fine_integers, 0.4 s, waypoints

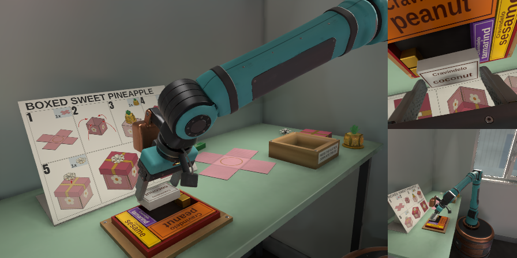R 432 615 67, 53 4 -85, -6 100 1, 82. Camera -58 865 335, 78 -57 -24, -60 -80 -5
43214,61494,6710,-793,25808,330,8157

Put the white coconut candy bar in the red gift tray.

43218,61444,5877,-926,25806,370,7896
